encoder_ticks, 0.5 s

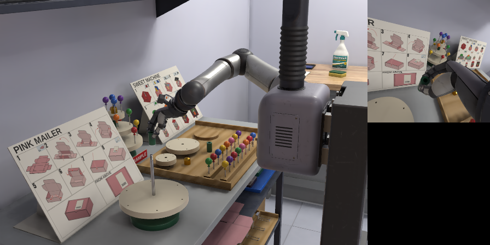R joints 109 41 76 128 52 85 -39, 487 -29 221, 34 37 -86, 76 -65 2, 15, tips 13 24 104, 20 51 105, 6 52 105, -8 35 47. Torso joints 831. Base. Camera -163 1025 676, 43 -84 -32, -90 -44 -3
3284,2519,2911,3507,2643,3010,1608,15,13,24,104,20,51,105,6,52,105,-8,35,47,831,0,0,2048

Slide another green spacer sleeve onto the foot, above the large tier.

3339,2361,3025,3498,2774,3015,1558,0,14,36,100,19,44,103,5,46,102,-8,35,47,830,0,0,2048
